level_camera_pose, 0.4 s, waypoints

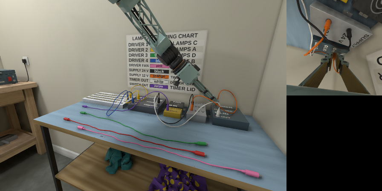R 372 220 664, 73 67 -11, 13 1 99, 12. Camera 1155, 0 29 96, 100 0 0
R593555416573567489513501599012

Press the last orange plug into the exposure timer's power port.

R593557416573567490513501599000
